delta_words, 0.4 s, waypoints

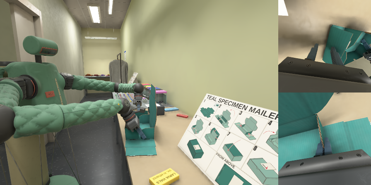R 21 383 787, 55 84 1, 2 0 -100, 2. L -6 361 1121, 1 87 -50, 2 -50 -87, 42. Base. Camera 404, 0 17 99, 100 1 0

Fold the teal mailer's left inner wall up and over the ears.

R down 6 away 1 tipaway 0 close 2 L up 28 near 36 open 1
